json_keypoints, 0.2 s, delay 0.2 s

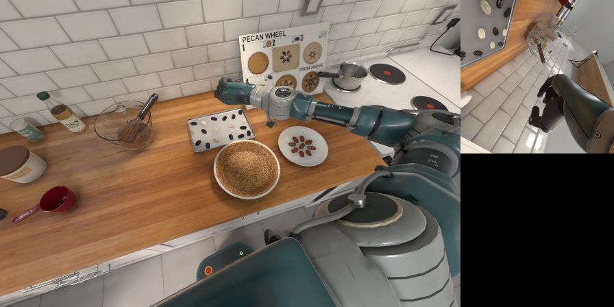R 599 -238 224, 99 -10 -9, 9 99 -13, 11, tips 17 28 107, 18 66 107, 6 43 74, -10 40 66, -22 39 60. Base. Head -24 58. Camera 115 -34 614, 48 -21 -85, -41 -91 0
{"arm": {"points": [479.8, -226.4, 235.7, 597.3, -253.9, 226.4, 600.0, -223.0, 222.4], "thumb": [17.1, 28.3, 106.7], "index": [17.6, 65.7, 107.5], "middle": [6.3, 43.5, 74.4], "ring": [-9.8, 40.0, 66.0], "little": [-21.6, 39.3, 59.5]}, "base": [0.0, 0.0, 0.000], "head": [-0.425, 1.016]}

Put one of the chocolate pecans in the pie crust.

{"arm": {"points": [498.5, -217.7, 253.3, 597.1, -265.7, 202.0, 607.7, -236.0, 204.3], "thumb": [17.0, 28.3, 106.7], "index": [17.5, 65.9, 107.6], "middle": [6.3, 43.5, 75.1], "ring": [-9.3, 40.1, 66.2], "little": [-21.4, 39.2, 60.3]}, "base": [0.0, -0.1, 0.000]}
